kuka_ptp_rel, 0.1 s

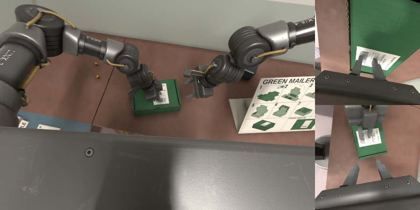R joints 93 28 -120 125 -42 -24 72, 433 -108 191, 19 35 -92, 95 18 26, 50. L joints 77 15 -116 101 -40 -19 87, 445 15 88, 8 -37 -93, 98 18 1, 28. Torso joints 849. Base. Camera 107 4 742, 41 3 -91, 6 -100 0

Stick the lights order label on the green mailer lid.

L: GRIP(27.9)
